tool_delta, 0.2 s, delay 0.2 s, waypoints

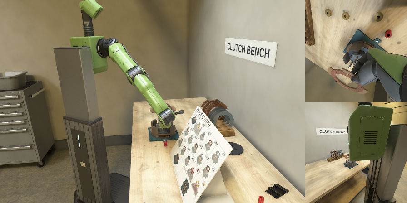R 51 492 1215, -8 -15 98, 1 99 15, 0, tips 15 40 124, 24 54 125, 7 53 125, -10 43 56. Base. Camera 646, -2 32 95, 100 5 0

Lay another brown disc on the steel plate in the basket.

R483517474495509497500t500523490i498492497m498489494r500500500 B500500500
